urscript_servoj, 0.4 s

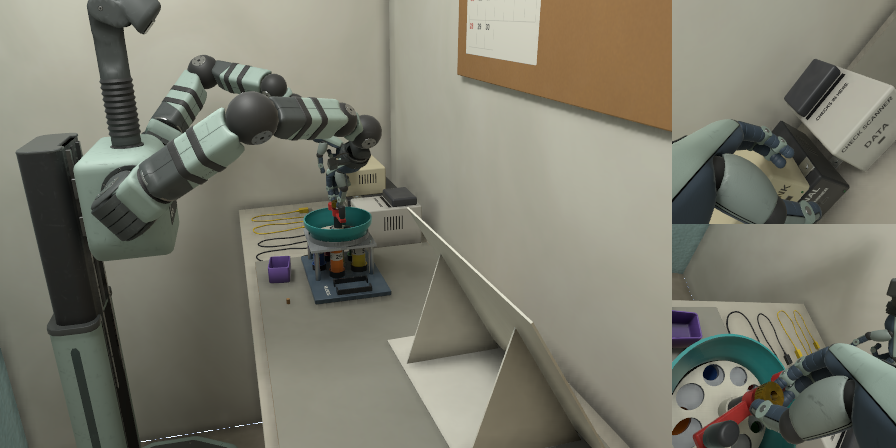R joints 127 16 49 77 19 -64 -106, 506 -27 193, 1 1 -100, -38 93 1, 14, tips 23 27 103, 16 58 105, 3 50 104, -8 36 46. L joints 147 43 40 107 51 -3 -31, 541 261 195, 1 0 -100, -100 1 -1, 45, tips 12 -10 105, 20 -68 105, 6 -68 105, -9 -34 55. Torso joints 712. Base. Camera 288 -1310 620, 15 93 -35, 98 -18 -5
servoj([2.2134, 0.2813, 0.8548, 1.3375, 0.3357, -1.1193, -1.8456]) # right
rq_move(209) # right
set_thumb([0.023, 0.027, 0.103]) # right
set_index([0.016, 0.058, 0.105]) # right
set_middle([0.003, 0.050, 0.104]) # right
set_ring([-0.008, 0.036, 0.046]) # right
servoj([2.5617, 0.7450, 0.6927, 1.8747, 0.8873, -0.0546, -0.5406]) # left
rq_move(113) # left
set_thumb([0.012, -0.010, 0.105]) # left
set_index([0.020, -0.068, 0.105]) # left
set_middle([0.006, -0.068, 0.105]) # left
set_ring([-0.009, -0.034, 0.055]) # left
set_torso([0.712])
set_base([0.000, 0.000, 0.0000])

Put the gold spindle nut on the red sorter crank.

servoj([2.1722, 0.0622, 0.6697, 1.0668, 0.1219, -1.5560, -2.1646]) # right
rq_move(255) # right
set_thumb([0.010, 0.053, 0.091]) # right
set_index([0.017, 0.034, 0.096]) # right
set_middle([0.004, 0.042, 0.100]) # right
servoj([2.5684, 0.7427, 0.6964, 1.8840, 0.8933, -0.0550, -0.5312]) # left
rq_move(112) # left
set_thumb([0.012, -0.011, 0.105]) # left
set_base([0.000, 0.000, -0.0004])
